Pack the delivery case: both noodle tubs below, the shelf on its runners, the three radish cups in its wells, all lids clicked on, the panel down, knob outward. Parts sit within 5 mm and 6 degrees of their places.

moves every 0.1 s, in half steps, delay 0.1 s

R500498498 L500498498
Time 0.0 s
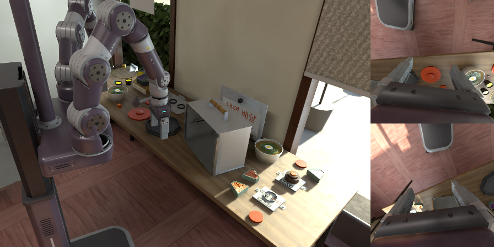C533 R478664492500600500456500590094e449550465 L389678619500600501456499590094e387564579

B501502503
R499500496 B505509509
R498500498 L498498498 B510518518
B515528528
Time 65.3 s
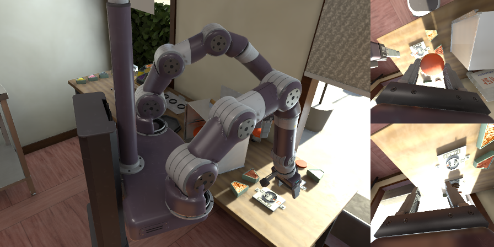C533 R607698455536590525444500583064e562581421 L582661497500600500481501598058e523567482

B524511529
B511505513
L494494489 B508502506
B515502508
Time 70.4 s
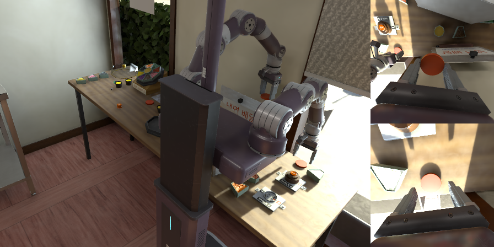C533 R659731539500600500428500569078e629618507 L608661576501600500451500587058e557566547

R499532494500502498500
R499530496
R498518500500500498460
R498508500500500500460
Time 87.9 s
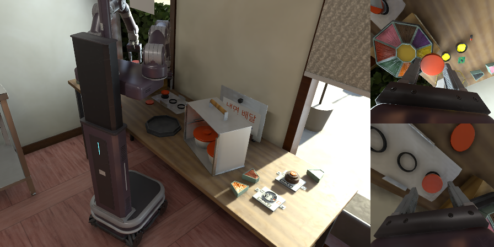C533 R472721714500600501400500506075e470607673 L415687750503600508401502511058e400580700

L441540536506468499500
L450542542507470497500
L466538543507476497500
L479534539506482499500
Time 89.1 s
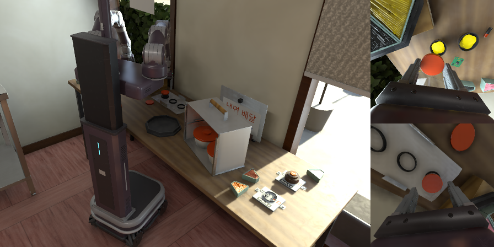C533 R472721714500600501400500506075e470607673 L400714770503599516403507475058e392605714

hold
hold
hold
hold
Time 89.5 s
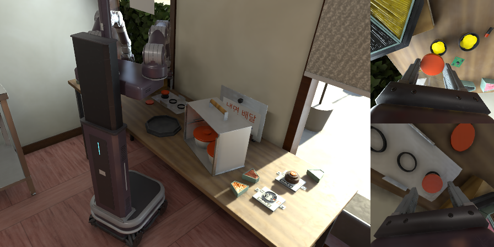C533 R472721714500600500400500506075e470607673 L400714770502599516403507475058e392606714

R503496496 L501496496
L503496496
hold
hold
hold
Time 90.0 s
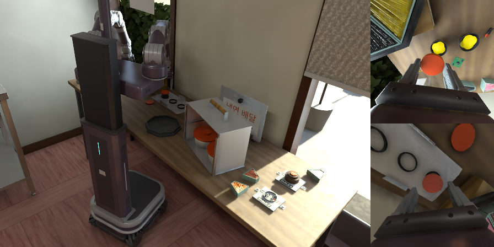C533 R473721714500600501400500506075e470607673 L400714770502599516403507475058e392605714

L498506489
L498518479
L495534469
L496542465
L497538473
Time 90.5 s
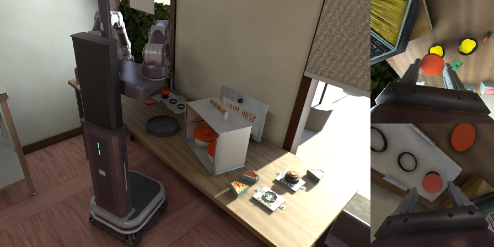C533 R472721714500600501400500506075e470607673 L399718766502599516403507475058e392607714

L499526486
L499518494
L500516498
L502512502
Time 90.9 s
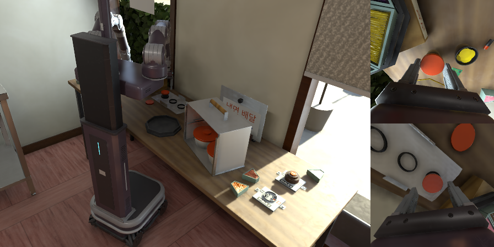C533 R472721714500600501400500506075e470607673 L399725763502599516403507475058e392611714

L501506504496500501500
L502504502481500503500
L502506500471500503500
L500504498477500502500
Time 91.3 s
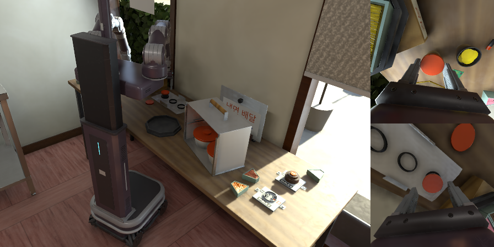C533 R472721714500600501400500506075e470607673 L399727764502599511403504475058e392615715

L500500498
hold
hold
L500508498
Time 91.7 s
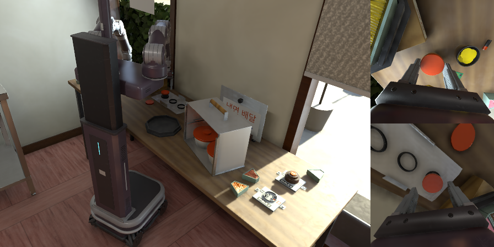C533 R472721714500600501400500506075e470607673 L399728764501600501403501474058e393619717

L500520498
L500526498
L501534496
hold
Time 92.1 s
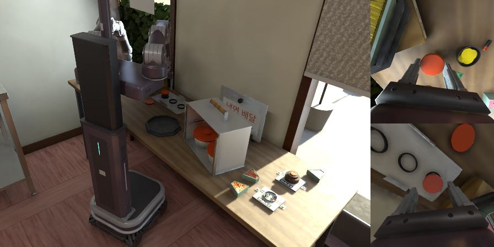C533 R473720714500600501400500506075e470607673 L399728764500600501403500474058e393621717

L501532496
L501516496
L499498496
L499486496
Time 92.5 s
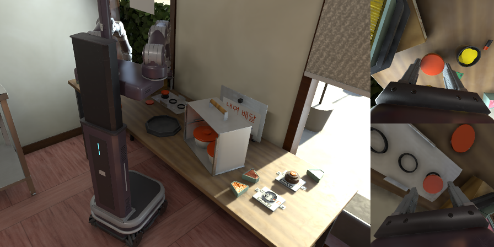C533 R473721714500600501400500506075e470608673 L399729764500600501403500474058e393621717

L501474496
L501458496
L501452494
L501460496
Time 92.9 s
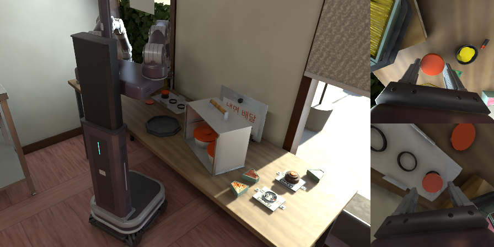C533 R472721715500600500400500506075e470607673 L399725764501600501403501474058e393616716

L500474498
L500488498
hold
L500496498
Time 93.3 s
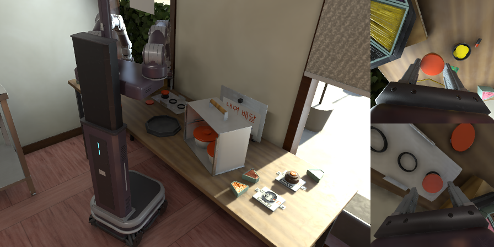C533 R472721714500600500400500506075e470607673 L399719764501600501403501474058e392611716

hold
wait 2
R515498486500504500500 L501476496
R532498471500508500500 L501452496
R553498451500514502500 L501426496
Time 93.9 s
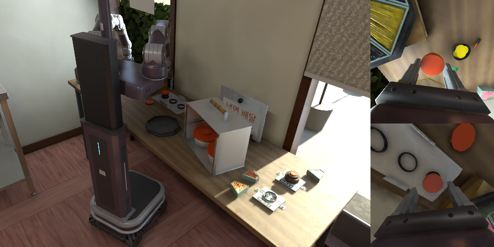C533 R473721714500600500400500507075e471607672 L399718764501600501403501474058e392610716

R572498436502520500500 L501416496500502502500
R582500427500524500500 L503424494
R584500428500526500500 L504442487498504500500
R584500428500526500500 L509452459498508500500
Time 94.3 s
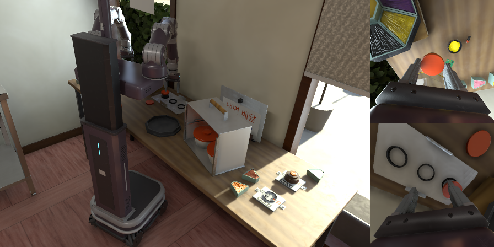C533 R487721702500600501402500520075e480602669 L399702764500600501403500475058e392598713

R584498428500528500500 L515456427500514500500
R582498425498530500500 L520468410500516500500
R584498426498530498500 L522482409500516500500
R584500428500530498500 L519494426498512500500
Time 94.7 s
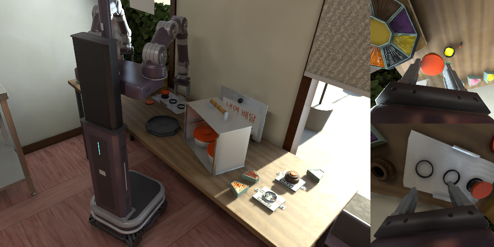C533 R504721687499600501408499539075e494598663 L402694752500600502401501483058e394585705

R584500430500532500500 L517498440498510500500
R584500428498534500500 L525500429498516500500
R584498430498534498500 L538500409500524500500
R581498431500532498500 L550498399500530502500
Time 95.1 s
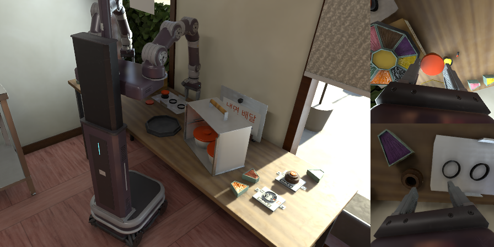C533 R521721672499600501419499559075e509598654 L406694737500600501400501493058e396579699

R572500436500528500500 L560496401498534500500
R555500453498522500500 L565498410498538500500
R535500472498514498500 L567500419498540500500
R517498487 L568500429498540500500
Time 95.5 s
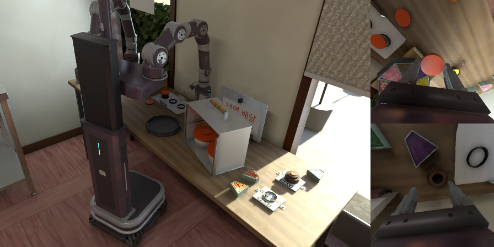C533 R536721660499600501432499573075e519598644 L418694718500600501401500517058e405574690

L565500434498538500500
R498498498500500500500 L554498447500532498500
R498498500 L544498457498526498500
L543500463498524498500
